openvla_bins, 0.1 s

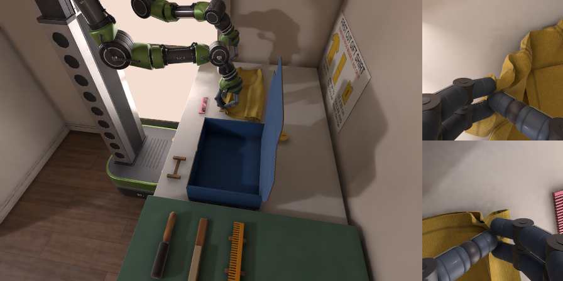R 60 -147 1015, -15 62 77, -94 -32 8, 0, tips 0 -4 141, 12 7 144, -12 5 143. L 74 -383 1156, -6 64 77, 100 3 5, 0, tips 0 5 141, 12 -6 144, -12 -5 143. Base. Camera 730, -2 -65 -76

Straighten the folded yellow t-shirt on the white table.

130 128 128 129 123 132 0 128 128 128 128 128 128 128 128 128 137 129 127 128 125 131 0 128 128 128 128 128 128 128 128 128 128 128 128
